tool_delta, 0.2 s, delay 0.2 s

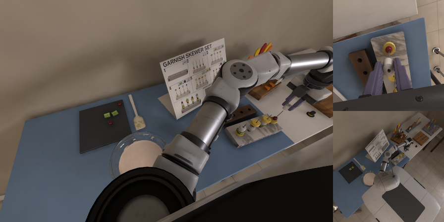R 524 445 376, 0 100 0, 34 0 -94, 20. Base. Head -22 52. Camera 606, 0 79 62, 100 0 0

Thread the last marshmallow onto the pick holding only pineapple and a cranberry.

R501501515500500500498 B500500500
